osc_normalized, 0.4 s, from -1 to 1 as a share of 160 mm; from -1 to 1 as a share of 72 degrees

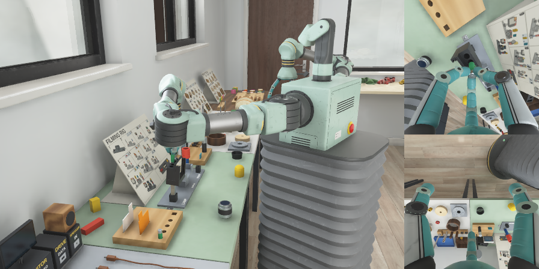R 366 -369 318, 1 0 -100, 0 100 0, 142, tips 0 -82 147, 71 41 147, -71 41 147. L 420 357 229, 7 -1 -100, 86 50 6, 9, tips 0 12 146, 10 -6 147, -12 -7 146. Base. Camera -498 1171 670, 65 -70 -30, -73 -68 -2

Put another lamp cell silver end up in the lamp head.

[0.002, -0.001, -0.001, 0.000, 0.000, 0.000, -1.00, 0.000, 0.000, 0.000, 0.000, 0.000, 0.000, 0.000, 0.000, 0.000, 0.006, -0.002, -0.015, 0.000, 0.000, 0.000, 1.00, 0.000, 0.000, 0.000, 0.000, 0.000, 0.000, 0.000, 0.000, 0.000, 0.000, 0.000, 0.000]
